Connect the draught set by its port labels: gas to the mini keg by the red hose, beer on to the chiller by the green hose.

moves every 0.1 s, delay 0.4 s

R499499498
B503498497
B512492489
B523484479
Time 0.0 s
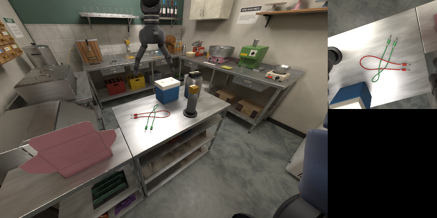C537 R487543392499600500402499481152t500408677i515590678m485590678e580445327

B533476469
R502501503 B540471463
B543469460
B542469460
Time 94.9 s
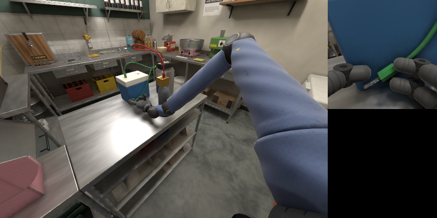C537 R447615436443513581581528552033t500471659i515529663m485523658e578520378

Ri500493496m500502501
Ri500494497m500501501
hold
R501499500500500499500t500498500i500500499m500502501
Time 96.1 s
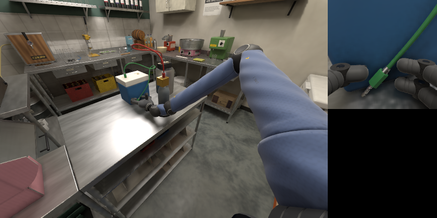C537 R450616440445516582582523552038t500468659i515530660m485529660e589528377

hold
hold
hold
R499499502t500506500i500495500m500495500
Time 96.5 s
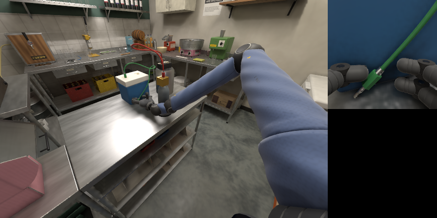C537 R451616442445517582583521552039t500468659i515530660m485529660e589528378

hold
R499499502i500495500m500495500
R499499502i500495500m500495500
R499499503t500497500i500495500m500495500
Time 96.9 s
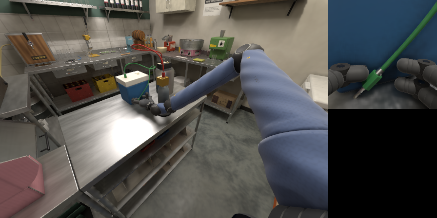C537 R451616443445517582583521552037t500469658i515529660m485529660e589528378

R499499503i500495500m500495500
Ri500495500m500495500
Rt500498501i500495500m500495500
Ri500494499m500495500
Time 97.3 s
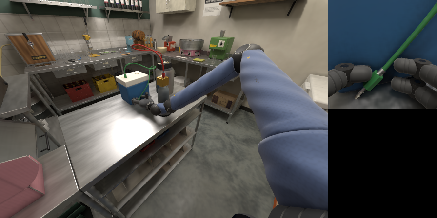C536 R450616443444517581583521552027t500474658i515524660m485522660e588528378

R498499502i500494499m500495500
Ri500494499m500495500
Ri500494499m500495500
Ri500499499m500495500
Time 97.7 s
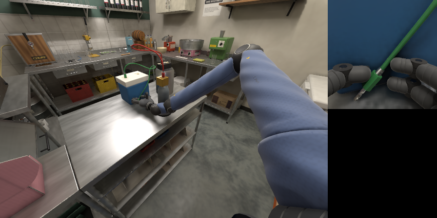C536 R450616444444517581583521552023t500472657i515519661m485517660e588528378

R499499502m500495500
R500495500m500495500
R501490497m500495500
R501482493500502499500m500495500
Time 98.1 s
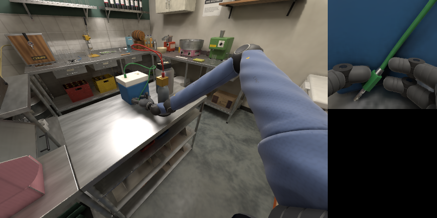C536 R450616444444517581583521552019t500473657i515517661m485511660e588528378

R501477491500504499500t500507499i500496498m500498498
R500483492t500516495i500490496m500493495
Rt500522491i500485493m500488492
Rt500519491i500485493m500487492
